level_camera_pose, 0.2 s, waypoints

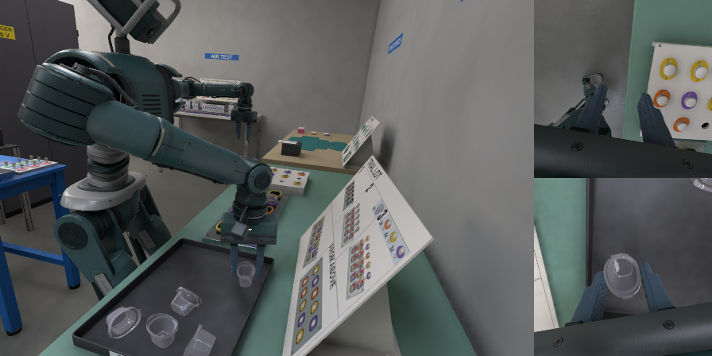R -17 377 517, -1 100 -1, -100 -1 -8, 39. L -93 241 1310, 0 100 1, 92 1 -38, 38. Base. Camera 414, 2 31 95, 100 -7 0
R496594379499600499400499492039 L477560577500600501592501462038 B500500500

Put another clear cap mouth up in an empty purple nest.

R496594379500600498400500493032
